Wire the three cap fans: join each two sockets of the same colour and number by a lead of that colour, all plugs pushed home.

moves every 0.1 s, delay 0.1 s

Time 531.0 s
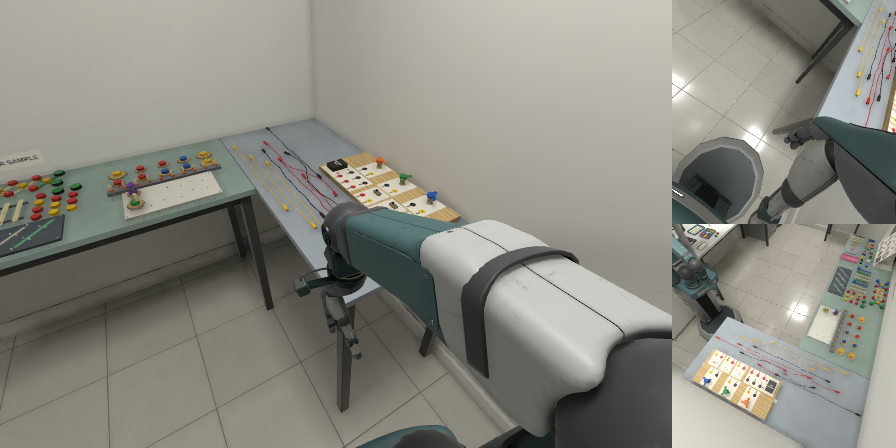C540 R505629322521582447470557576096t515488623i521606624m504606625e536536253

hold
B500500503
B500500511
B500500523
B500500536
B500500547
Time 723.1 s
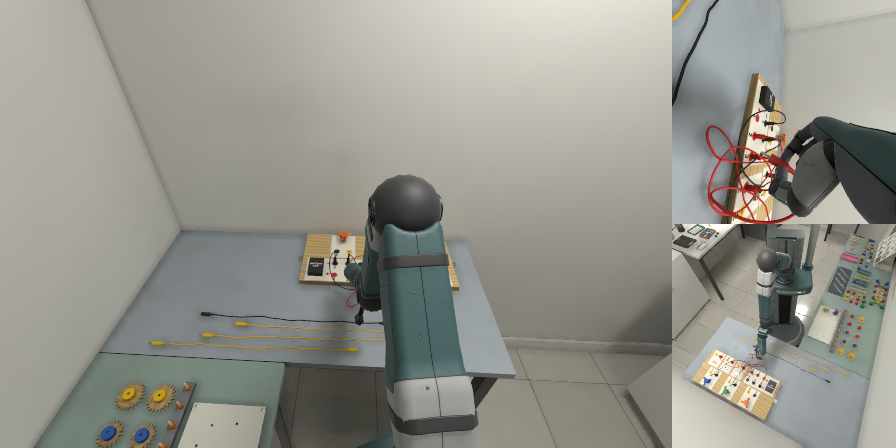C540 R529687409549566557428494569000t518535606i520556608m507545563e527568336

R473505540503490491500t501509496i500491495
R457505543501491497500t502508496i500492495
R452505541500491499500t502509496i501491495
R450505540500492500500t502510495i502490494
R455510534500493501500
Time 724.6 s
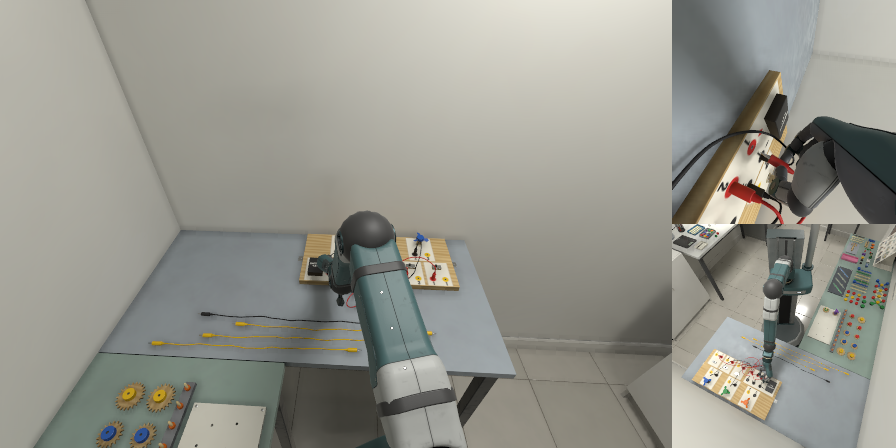C540 R501702439542557570414500551001t518535606i518556609m507545563e514591347

R501508501494504506500
R500508501496503504500
R500506500
R499505499
R499504499
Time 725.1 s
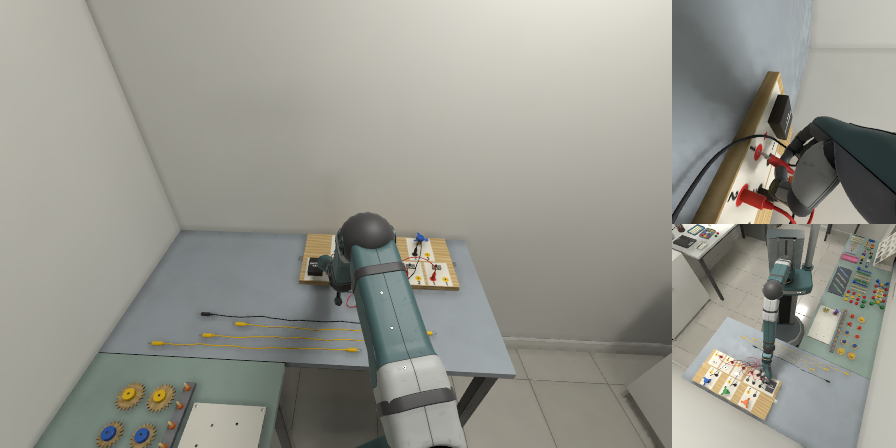C540 R502705439541564565417498555001t518535606i518556609m507545563e514593348

R499503499
R499502498
R499502498
R498501497499500501500
R497500496498501503500t501507497i502493496
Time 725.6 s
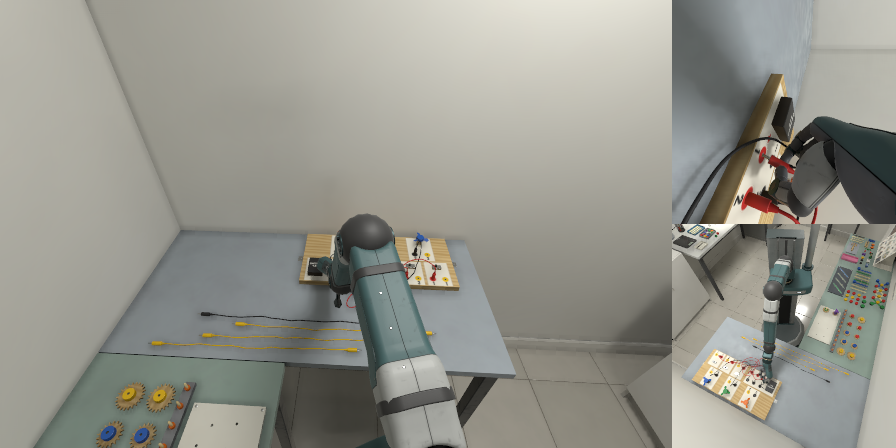C540 R501706438541564565417497555001t518535606i518556609m507545563e514593348

R496500494497502504500t501508496i502492495
R497501494495503505500t501509496i502491495
R497501495492506508500t501510495i501490494
R498501497487511513500t502511495i501489494
R499502499487512513500i502488493
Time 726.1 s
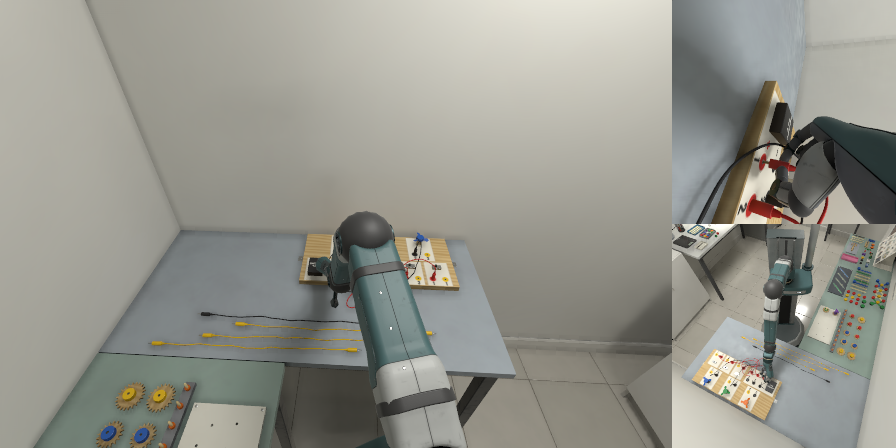C540 R499707435538574555421494561001t516535606i518556608m507545563e514590347

R500503500492507507500i502489494
R500503501
R500503500t503512494i503488493
R500502500500500500500
hold
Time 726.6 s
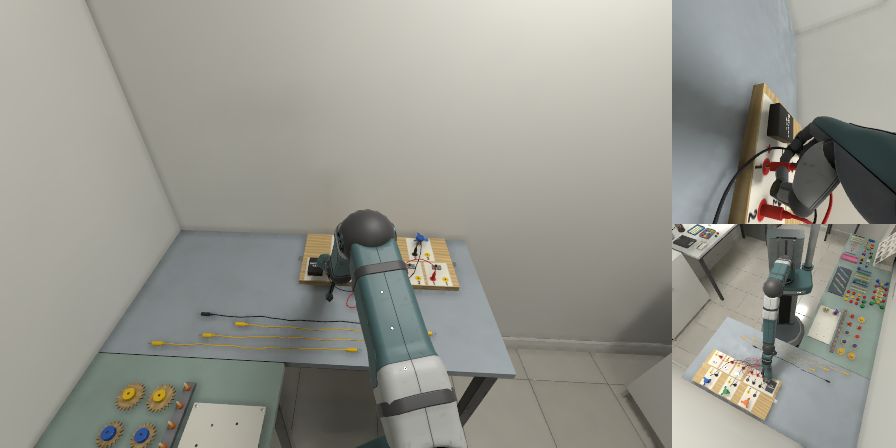C540 R499708435535583544428494569001t516535606i518556609m507545563e514590347

hold
hold
hold
R500501501t503518489i504482487m500500501
R501501501t505526481i506475479
R501502500t505527480i506474478
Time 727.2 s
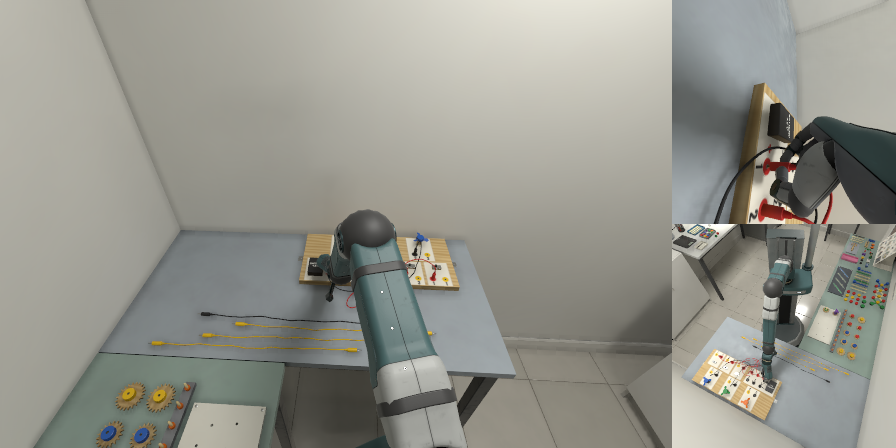C540 R499708435535583544428494569001t516535606i519556609m507545563e514590347

R500504500
R500507500t505527480m500500499
R500509500t505527480
R500511500
R500513500
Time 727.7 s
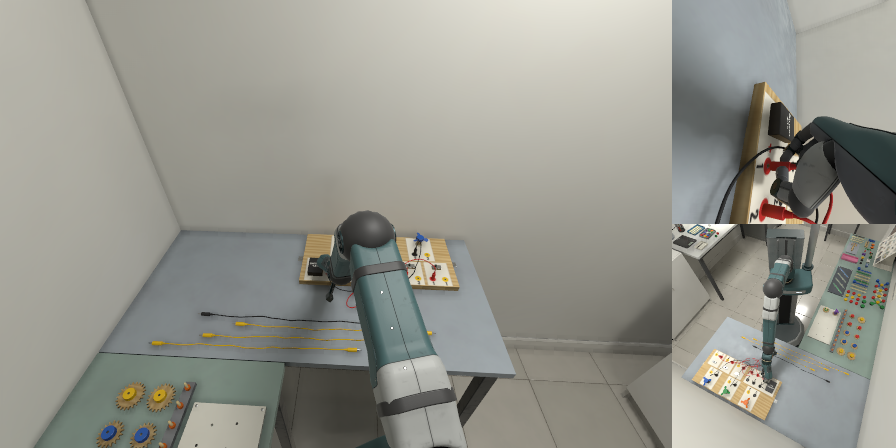C540 R499709436535583544428494569000t516536606i519557609m507545563e514591348

R500513500
R500513501
R500511501
hold
hold
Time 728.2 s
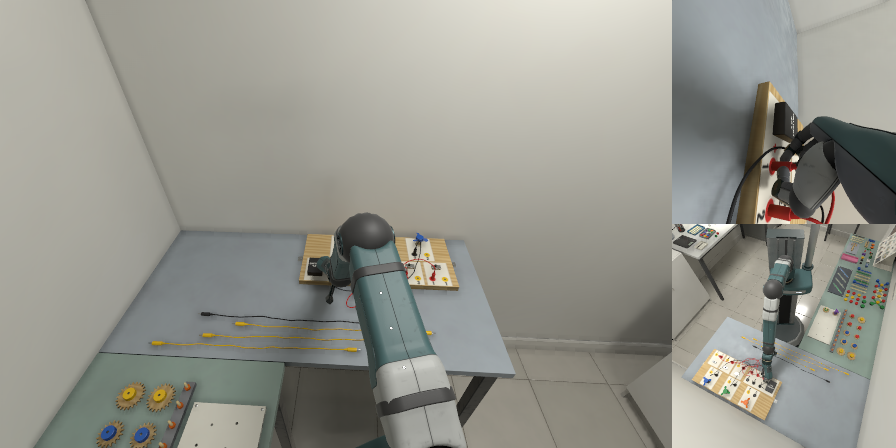C540 R499710436535582545428493569000t515536605i519557609m507545562e513593349

R500504501
R500499501
R500498501
Rt507528480i507473476
hold
hold
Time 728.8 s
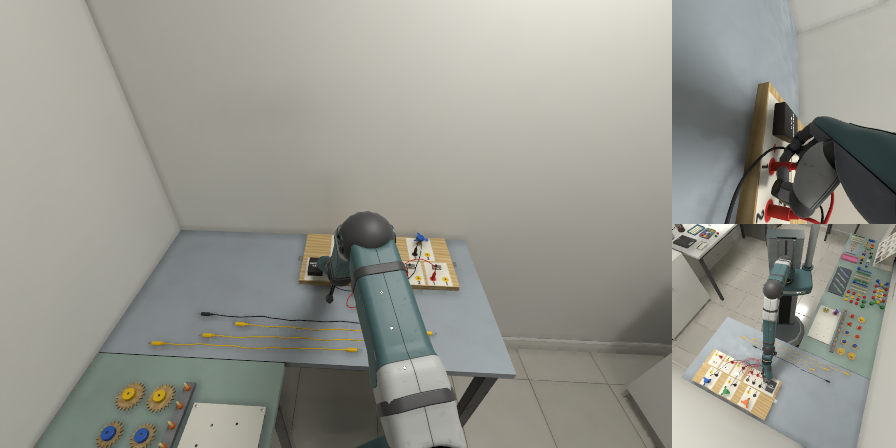C540 R499710435535583544428494569000t515536606i518556610m507545562e514592348

R500501502t506525484i506476480m500500501
R500503502t503510496i502492493m500499505
Rt500487503i498515500m500501508
R500502502t499479504i497524501m500499510
Rt499477504i496527502m499500510
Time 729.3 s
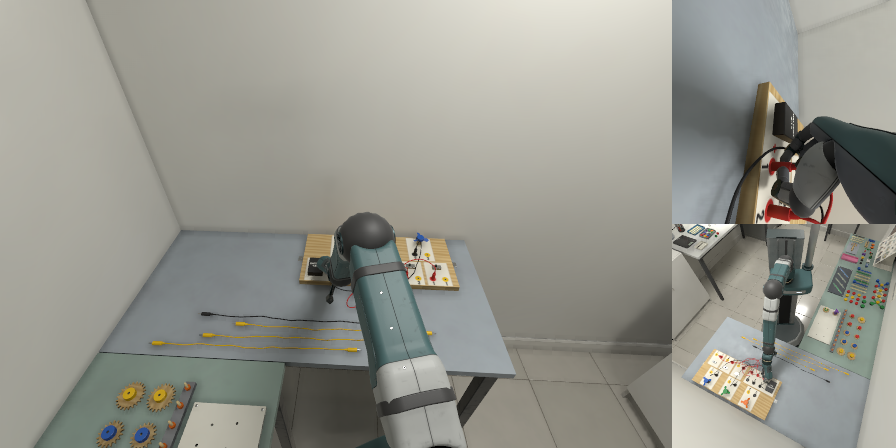C540 R499710435535583544428494569007t516532607i518561609m507545566e514592348

R500499501t500485502i498515501m499499509
R497491497t500495500m499501509
R493482493499500501500t501499499i500499500
R494473488497503505500m500501505
R498468486493509510500m500500499
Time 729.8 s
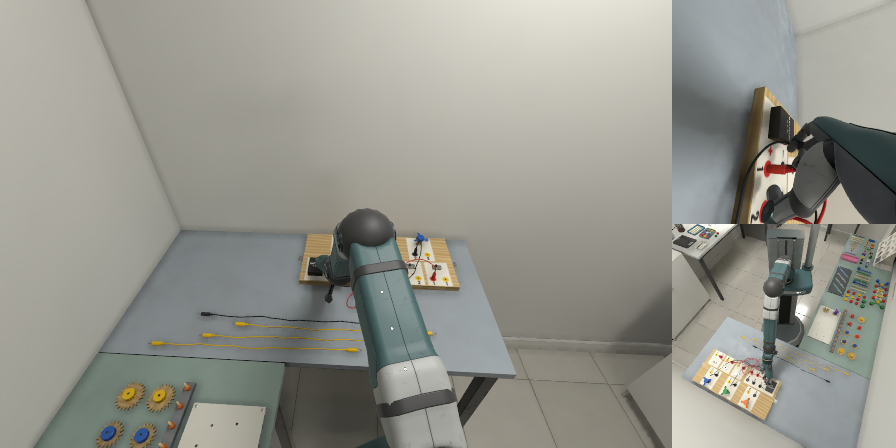C540 R498705432534583544428493569035t515513610i515581611m506544577e513585344

R505469489489516515500m500500497
R511472492487522519500
R515473491486525520500
R519475487486526519500
R531481475489524515500
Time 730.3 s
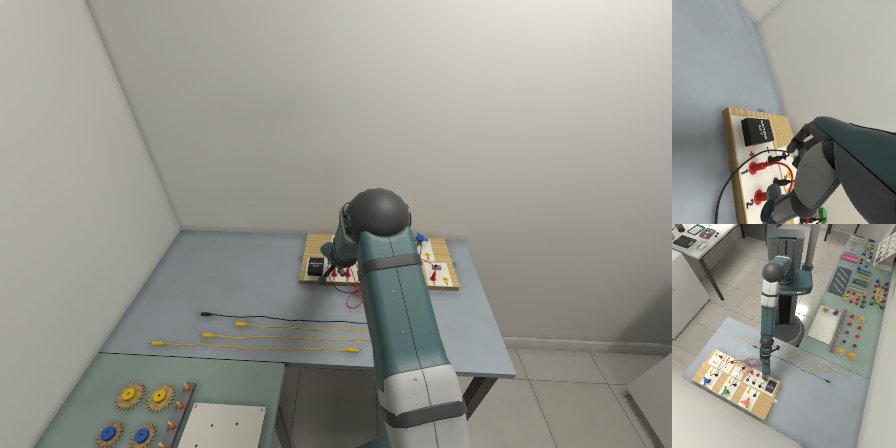C540 R501690425517597516458492590034t516513609i515581611m506544575e518571337

R544489462492522511500
R552497453495518506500
R554504450497514503500
R553513451497512501500
R550520455498512501500
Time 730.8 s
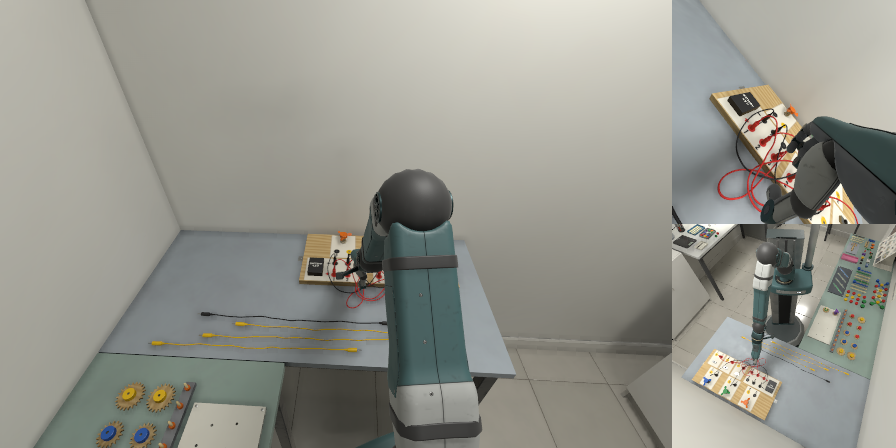C540 R524687404505600502491498600034t516513609i515581611m506544575e530559329

R544530461499510500500
R536537468499508500500
R527535477499506500500
R519528484499504500500
R511515492500502499500
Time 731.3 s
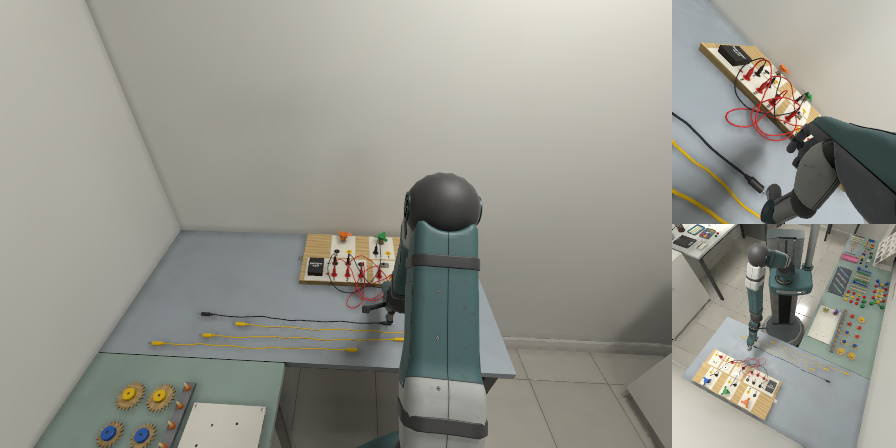C540 R542703387504600500507500600034t516513609i515581611m506544575e539566334

R504506497
hold
hold
hold
hold
R499502501500500500500t502512497i502488497
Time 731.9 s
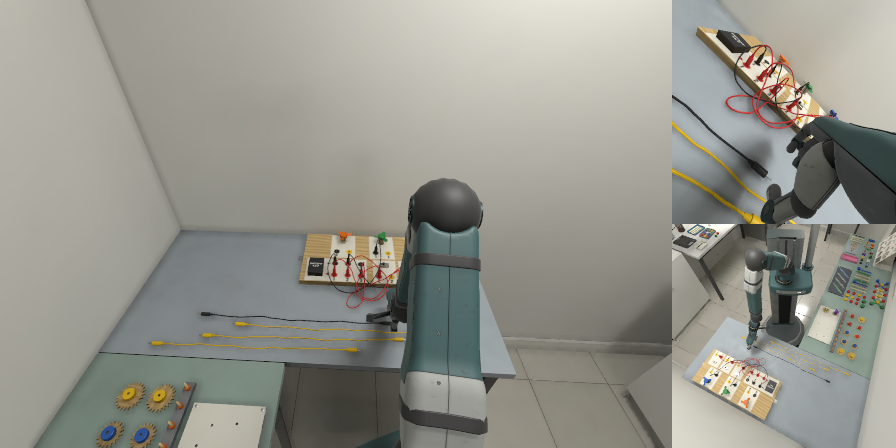C540 R543706386504600500508500600034t516513609i515581611m506544575e539568335

R497505501
R494509502500499500500t501511498
R492512503500498500500t501508499i501494499
R493514503500498500500i500495500
R494514502t500504499i500495500
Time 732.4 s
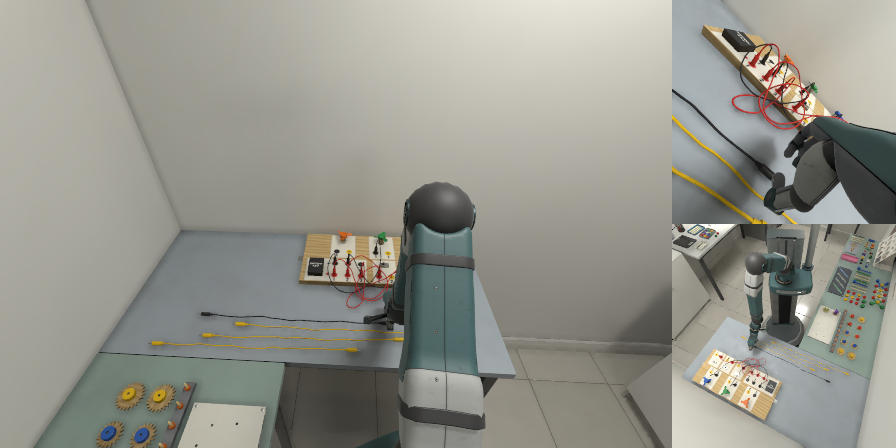C540 R541711387504600500506500600012t518528607i517567608m506544575e538572339

R497513501t500501500i500499500
R499513501t500502498i501493497m500500498
R500511500t500501500i500497500m501500500
R500509501t500503498i501495498m501500500
R500505503t501513494i502487494m500500498
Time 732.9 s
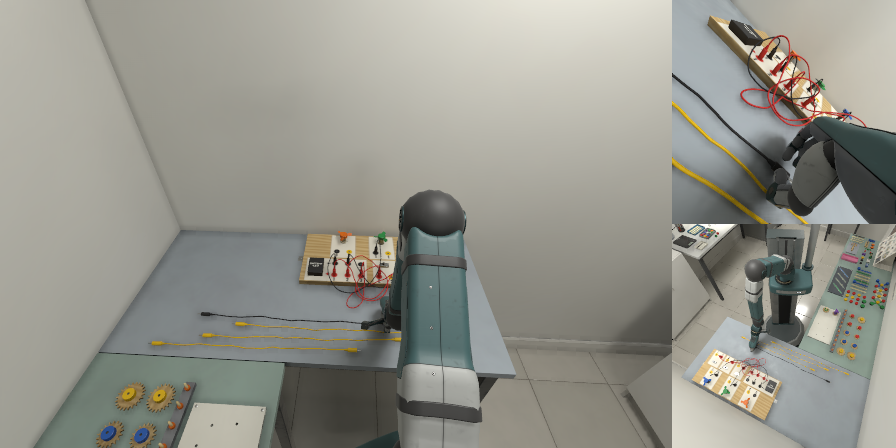C540 R540717387504600500506500600006t517531606i518561607m507544574e538577342

R500503507t500503499i500497499m499500500
R500502508t500498502i499504503
R500502507t499493504i498509505m500500502
R500504504t500492505
R500507500t500493505i500502500
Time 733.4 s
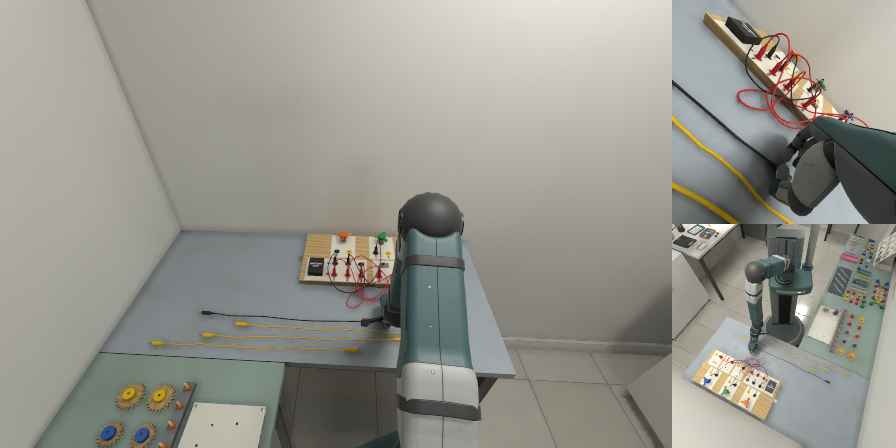C540 R540717391504600500506500600003t517535603i518562608m506544574e538579343

R500508498t500493505
R500509497t500492507
hold
Rt501492508
Rt501491508
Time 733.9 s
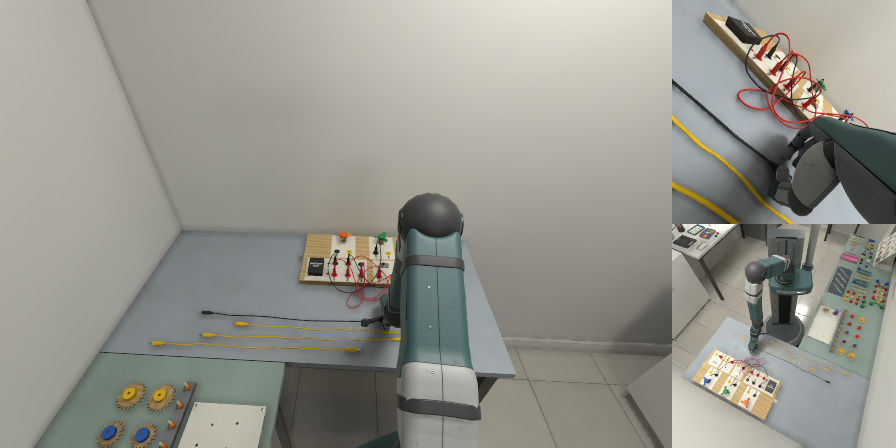C540 R540717391504600500506499600004t517534603i518562608m506544574e538579344

Rt501491508
Rt500487508i499503500
Rt500486508
Rt500486509
Rt500488508i500501500
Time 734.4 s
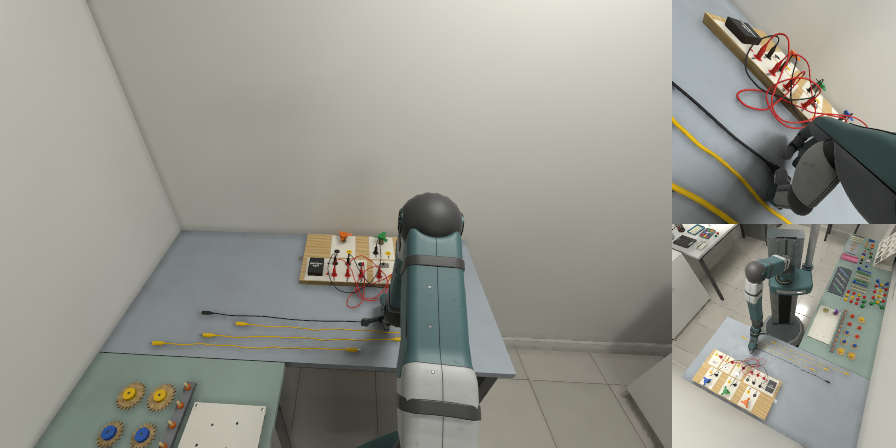C540 R540718390504600500506500600015t517525608i517565608m506544574e538579344

Rt500497502
Rt500502500
Rt500504500
R500503500t499497500i499507500
R500495501t499495501
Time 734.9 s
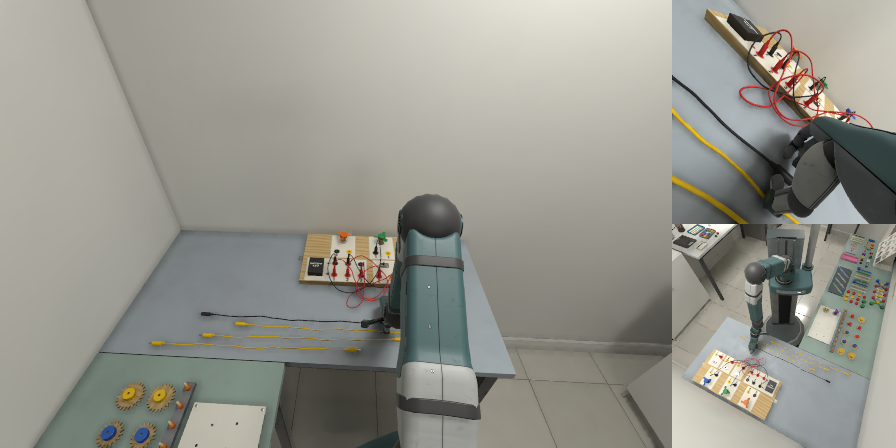C540 R540719390504600500506500600017t517524608i517567608m506544574e538580344

R500486501t499495500
R502477499t500498499
R504474498t500501498
R508476498500502500500t500502499
R511481497500503500500
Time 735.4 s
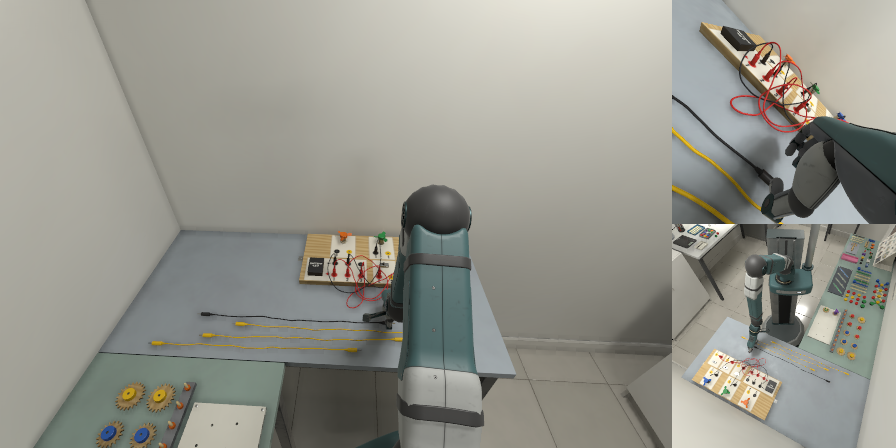C540 R542708389504600500507500600023t517520607i517572608m506544574e539571338

R508488497
hold
hold
hold
hold
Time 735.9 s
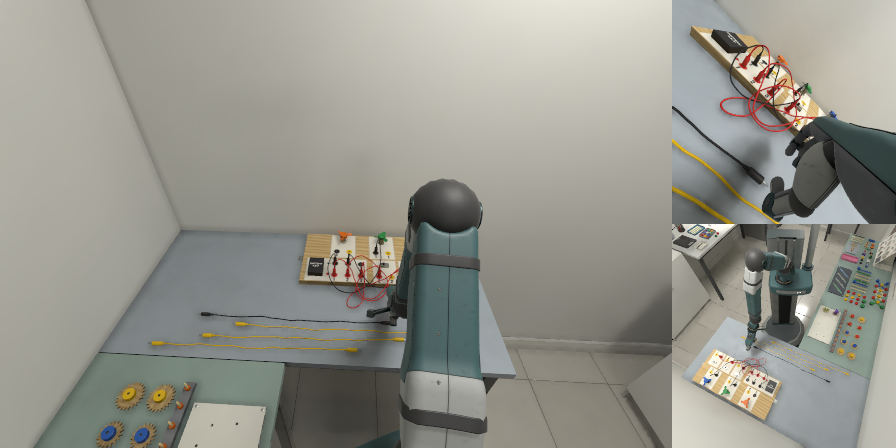C540 R544705389504600500508500600022t517521607i517572608m506544574e540568336

hold
R501501500
hold
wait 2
R497505499500499500500t501505500i501495500
R494510498
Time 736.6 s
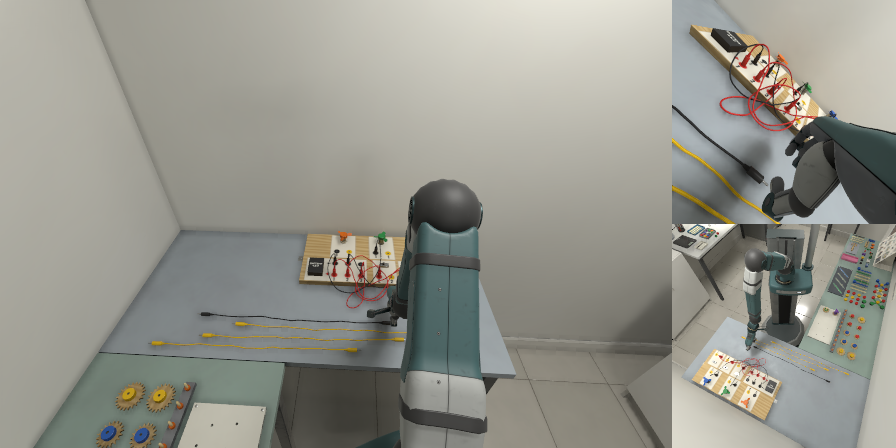C540 R544706388504600500508500600021t517522607i517572608m506544574e540569336

R492515498500498500500i501495500
R491519497500498500500i500497500
R493521497500498500500t500502500i500498500
R496520498t500498500i500499500
R499517499t500504498i501493498m500500499
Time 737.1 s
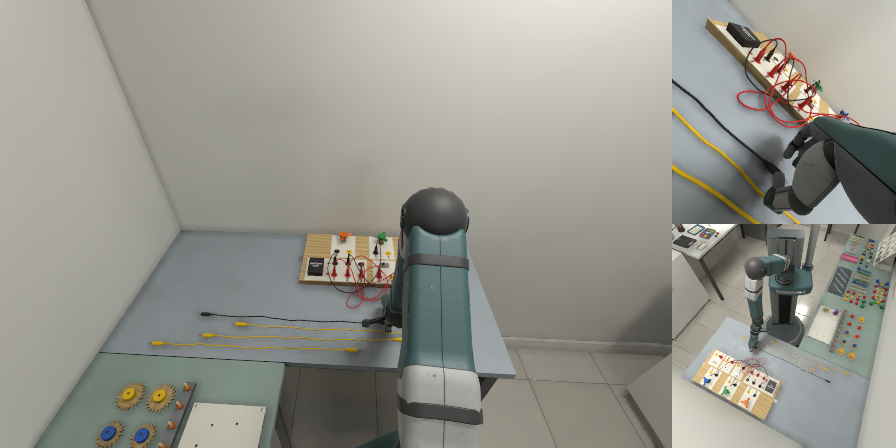C540 R540716387504600500505500600014t517526607i517566608m506544574e538577342

R500514500t500502500i500499500m499500500
R500509500t500507497i501494497m500500499
Rt500500501i499503501m500500501
hold
Ri499505503m500500501
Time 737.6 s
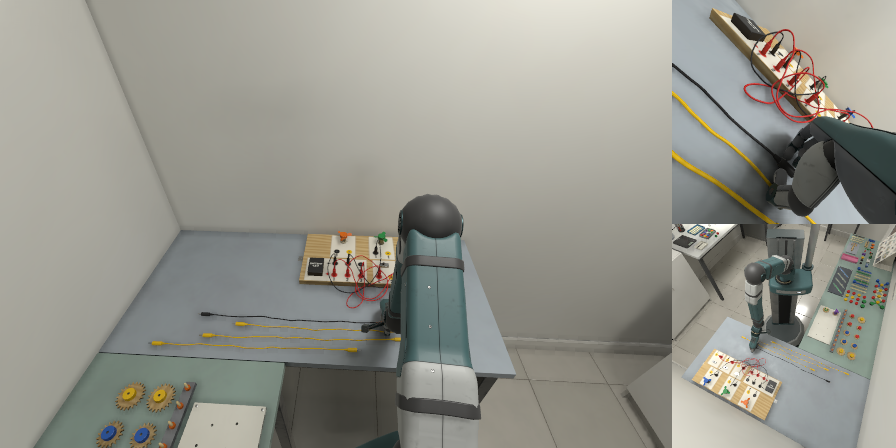C540 R540719387504600500505500600008t517530606i518563606m506543574e538580344

Rt500503501i500498502
hold
Rt500504500i500496501
Rt500504500i500496501
Ri500496501
Ri500496501
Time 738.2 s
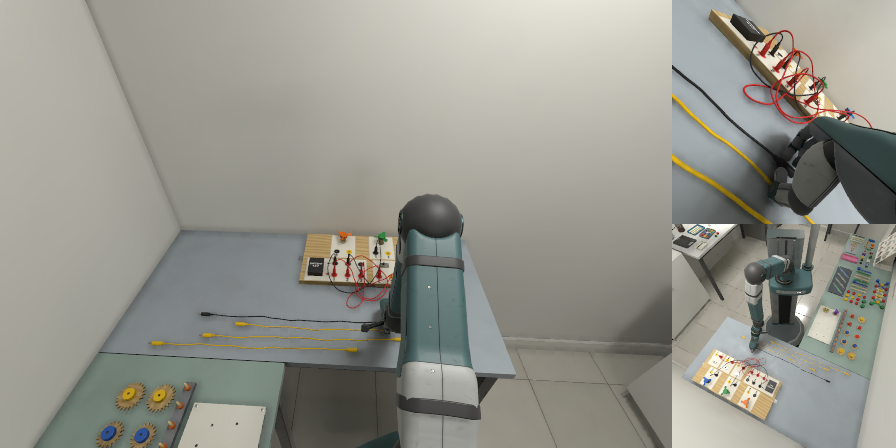C540 R540719388504600500505499600003t517534606i518560607m506543574e538580344

Rt501499500i500500501
Rt501499499i500499499m500500499
Rm500500497
Ri500498500
Rt500501500m500500497
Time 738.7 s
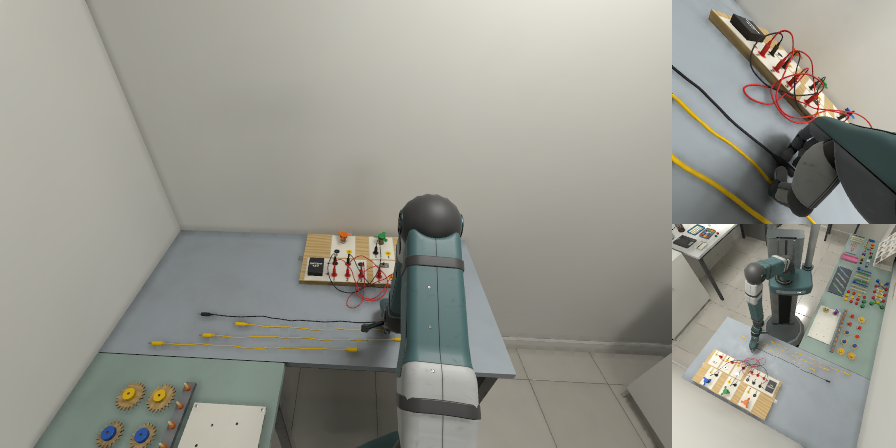C540 R540719388504600500505499600003t518534606i518559606m506543573e538580344

hold
hold
R500502499499496497500
R500502499499492494500
R500501499500486490500
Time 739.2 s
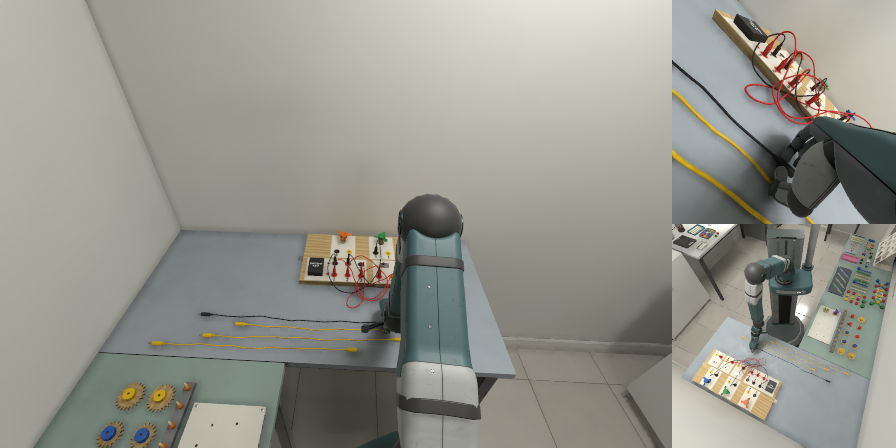C540 R540719388508600501500499600002t518534606i518558607m506543570e538580344

R500501499501481486500
R499501500503477482500
R499501499504475480500
R499501499505477481500
R499502499506481483500
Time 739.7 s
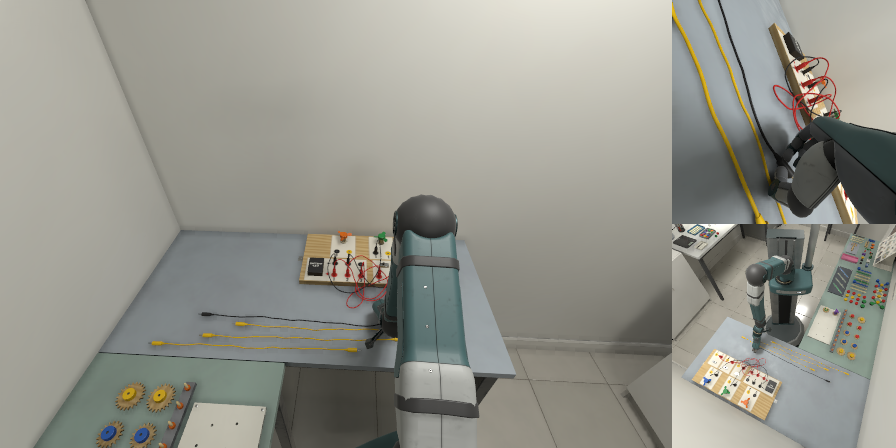C540 R541718388535593515463499593002t518534606i518558607m506543570e536581344

R499502499505486487500
R500502499504490491500
R500502499502495495500
hold
hold
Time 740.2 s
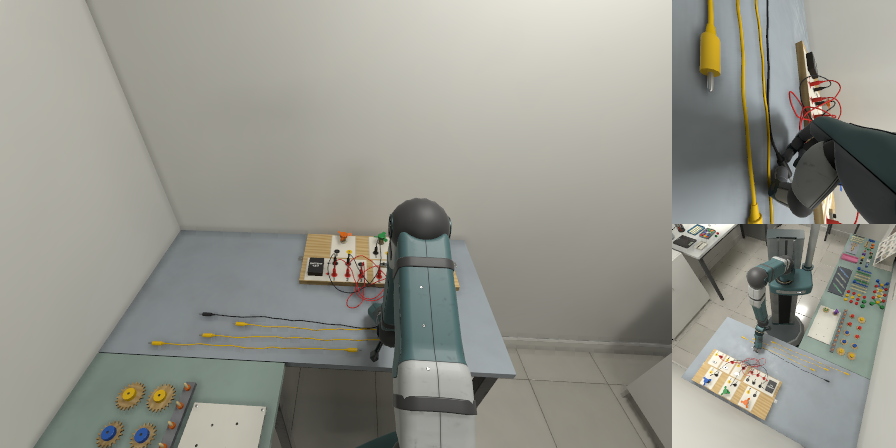C540 R541718389544586526449500586002t518534606i518558607m506543570e535583346

Rt500501500i500498500
Rt501505498i501495498m500500499
Rt501509496i502492496m500500497
R501500500t501510496i502491496
R500490500m500500497
R499477501500500500500i501490496m500500497
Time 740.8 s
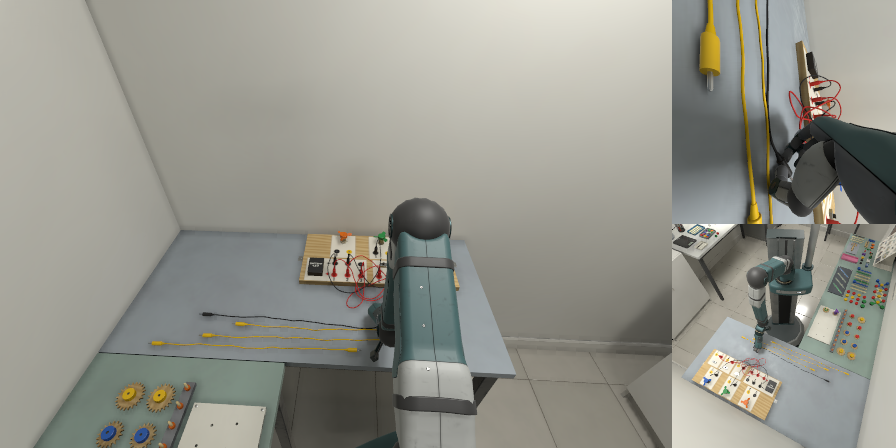C540 R541717388544586526449500586000t518535606i520557607m506543567e535582345

R494464506502505506500i501490495m500500497
R488458513503510513500t501510495m500500497
R482456521504515520500
R478458526505519525500
R475465528505521528500m500501499
